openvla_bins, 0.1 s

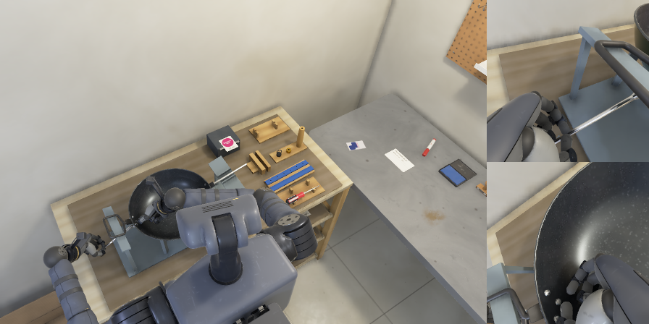R -383 218 1487, -75 64 15, 4 -19 98, 4, tips 17 33 106, 18 61 108, 6 43 74, -10 40 66, -22 39 60. L -513 326 1504, 62 45 64, 35 57 -74, 0, tips 17 -41 105, 19 -56 107, 7 -45 63, -10 -43 56, -22 -41 51. Base. Camera 1478, 2 -62 -78

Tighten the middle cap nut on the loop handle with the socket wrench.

127 129 128 119 136 131 10 128 128 128 128 128 128 128 128 128 128 128 128 128 128 128 128 128 128 127 126 127 1 128 128 128 128 128 128 128 128 128 128 128 128 128 128 128 128 128 128
